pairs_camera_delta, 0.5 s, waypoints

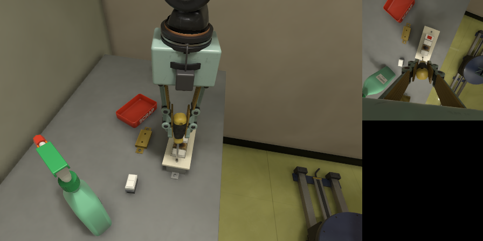R -5 18 550, -6 68 73, 100 3 5, 31. Base. Camera 631, 5 -67 -74

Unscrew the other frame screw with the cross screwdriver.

position x=+3 y=-9 z=-10 rotation rx=-1.4 ry=+18.7 rz=+20.6 grip=-31
